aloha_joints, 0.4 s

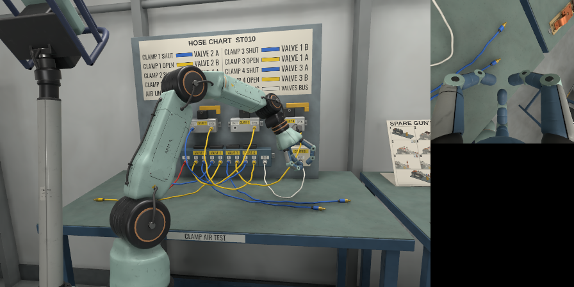R joints 42 16 86 -21 53 127, 366 -451 162, -4 -50 -86, -92 -32 23, 24, tips 0 -20 133, 17 10 133, -17 10 132. Torso joints 151. Base. Camera -699 -310 463, 97 16 -19, 15 -99 -4
[0.736, 0.271, 1.502, -0.364, 0.929, 2.223, 0.17, 0.000, -0.020, 0.133, 0.017, 0.010, 0.133, -0.017, 0.010, 0.132, 0.151, 0.000, 0.000, 0.000]

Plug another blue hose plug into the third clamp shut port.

[0.719, 0.421, 1.523, -0.456, 0.863, 2.469, 0.17, 0.000, -0.019, 0.132, 0.017, 0.010, 0.133, -0.018, 0.010, 0.133, 0.151, 0.000, 0.000, 0.000]
